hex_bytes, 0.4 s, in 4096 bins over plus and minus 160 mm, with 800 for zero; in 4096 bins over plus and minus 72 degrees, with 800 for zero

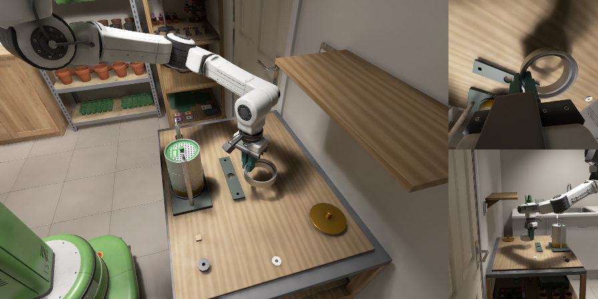R 70 571 548, 0 100 0, 78 0 -63, 11. Base. Camera 658, -1 67 74, 100 2 0

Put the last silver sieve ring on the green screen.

69A62442D7F57FB830FED800800800
